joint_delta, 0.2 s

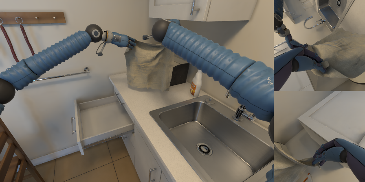R joints 122 21 -91 72 -150 62 -109, 1039 -74 1329, 75 -13 -65, 65 -6 76, 0, tips 15 34 144, 23 49 142, 6 50 142, -11 44 137. L joints 111 37 -77 73 101 -39 -84, 1028 183 1272, 93 -6 -36, 6 100 0, 0, tips 14 -37 144, 23 -49 142, 6 -52 142, -10 -45 137. Torso joints 242. Camera 241 -166 1457, 80 31 -51, 36 -93 0

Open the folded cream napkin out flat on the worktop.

R496512498526494512512501t500505500i499497499m500498499r500501500 L500499500501499500501501t502486498i498508496m500505498r500500500
